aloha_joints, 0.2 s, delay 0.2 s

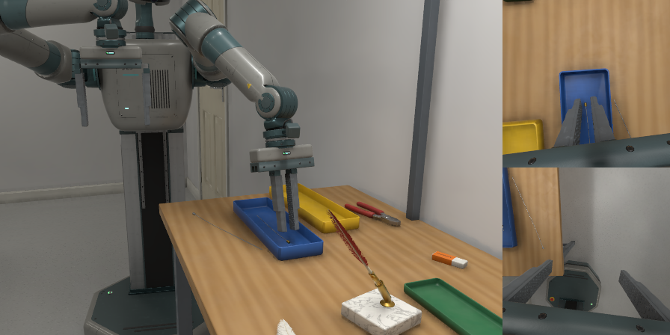R joints 106 22 -89 99 -74 95 -102, 572 -50 251, 0 0 -100, 0 -100 0, 128. L joints 110 -16 141 74 61 43 -29, 782 311 47, 23 6 -97, 23 -97 0, 18. Torso joints 645. Camera 1637 79 383, -96 17 -23, 18 98 0
[1.912, -0.276, 2.469, 1.287, 1.061, 0.757, -0.506, 0.14, 1.858, 0.383, -1.556, 1.723, -1.292, 1.650, -1.789, 1.00, 0.645]

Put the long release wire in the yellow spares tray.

[1.949, -0.381, 2.403, 1.272, 0.992, 0.998, -0.201, 0.14, 1.857, 0.382, -1.556, 1.722, -1.292, 1.650, -1.790, 1.00, 0.645]
